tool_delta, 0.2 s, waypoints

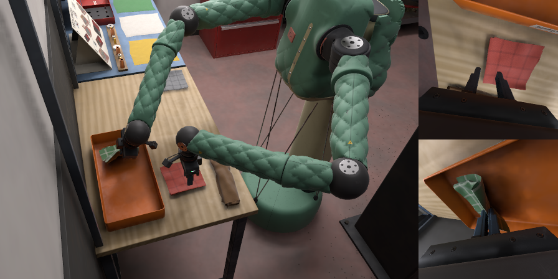R -286 1088 970, -40 86 33, 17 43 -89, 4. L -22 1079 842, 0 100 1, -31 -1 95, 34. Base. Camera 2011, 4 72 70, 100 -5 0

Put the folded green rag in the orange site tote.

R506516508498500500496 L500500500499499500500 B500500500
